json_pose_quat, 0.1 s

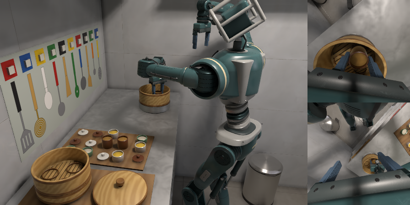R 278 -79 451, 0 0 -100, 0 100 0, 110. L 505 25 124, -1 0 -100, 20 98 0, 53. Base. Camera -454 1102 711, 62 -67 -41, -73 -68 1
{"right": {"position": [0.278, -0.079, 0.451], "rotation": [0.001, -0.001, -1.000, 0.000], "gripper": 0.110}, "left": {"position": [0.505, 0.025, 0.124], "rotation": [0.004, -0.100, -0.995, -0.002], "gripper": 0.053}, "base": [0.000, 0.000, 0.000]}

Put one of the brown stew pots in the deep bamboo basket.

{"right": {"position": [0.277, -0.079, 0.451]}, "left": {"position": [0.505, 0.025, 0.104], "rotation": [0.003, -0.100, -0.995, -0.002], "gripper": 0.045}}
